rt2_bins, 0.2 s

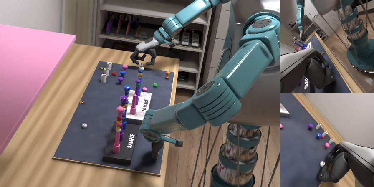R 434 -375 31, 4 0 -100, 98 17 4, 16, tips 17 25 106, 17 69 107, 6 43 74. L 313 242 12, 0 -4 -100, 4 100 -4, 3, tips 18 -33 106, 19 -58 108, 7 -44 64. Base. Camera 305 1497 939, 6 -87 -49, -99 -12 10

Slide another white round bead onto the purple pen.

0 128 128 128 128 128 128 212 128 128 128 128 128 128 128 128 128 129 115 144 129 130 137 255 128 128 128 128 128 128 128 128 128 128 128 128
